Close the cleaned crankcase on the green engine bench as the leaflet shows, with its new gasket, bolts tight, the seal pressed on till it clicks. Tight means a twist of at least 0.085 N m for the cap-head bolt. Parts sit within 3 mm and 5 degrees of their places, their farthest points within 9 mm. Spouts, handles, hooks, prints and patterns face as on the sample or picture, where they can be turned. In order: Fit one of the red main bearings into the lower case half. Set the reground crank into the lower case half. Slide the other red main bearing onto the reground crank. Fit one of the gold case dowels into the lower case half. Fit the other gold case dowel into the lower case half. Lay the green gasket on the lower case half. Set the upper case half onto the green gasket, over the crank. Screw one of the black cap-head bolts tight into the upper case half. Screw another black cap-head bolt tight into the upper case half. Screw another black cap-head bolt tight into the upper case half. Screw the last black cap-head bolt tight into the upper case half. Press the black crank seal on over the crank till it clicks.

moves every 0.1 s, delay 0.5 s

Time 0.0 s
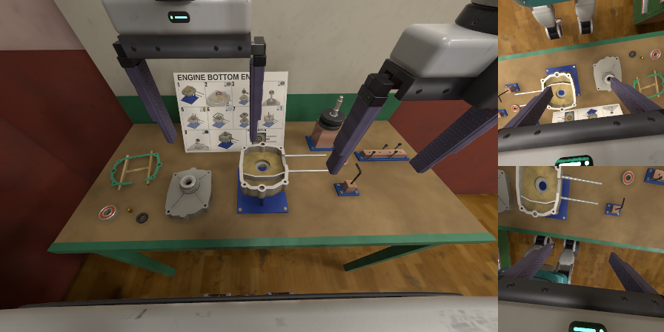C550 R550552295500600500600500502128e612482252 L484548309500600500400500499128e413491288

hold
R500497500 L500497500
R500490500e500491500 L500490500e500491500
R500482500e500482500 L500482500e500482500
R500477500e500478500 L500477500e500478500
R500476500e499478499 L500476500e500478499
R500478500e499479499 L500478500e500479499
R500484500e500481501 L500484500e500482501
R500492500e501487502 L500492500e499488502
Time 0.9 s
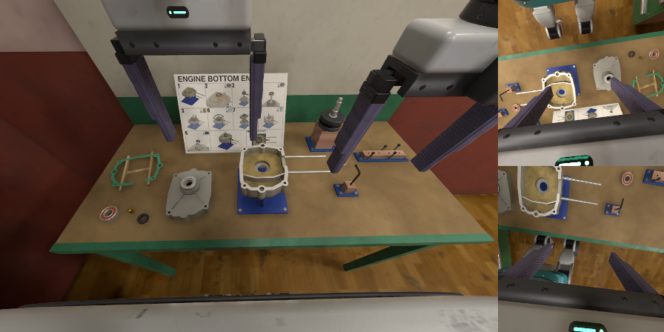C550 R550551295500600500600500502128e612481252 L484547309500600500400500499128e413491288

R500499500
hold
hold
hold
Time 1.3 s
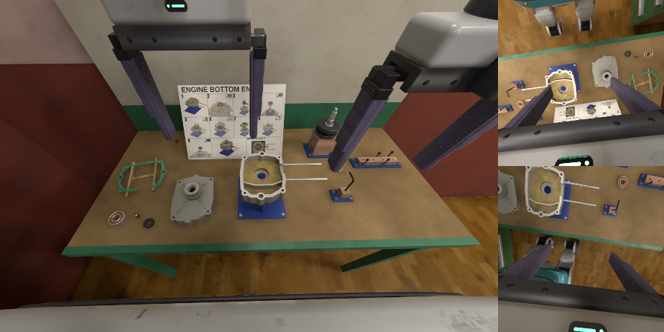C550 R550550295500600500600500502128e612481252 L484546309500600500400500499128e413491288

hold
L500500500 B507500497
B521500490
B536499483
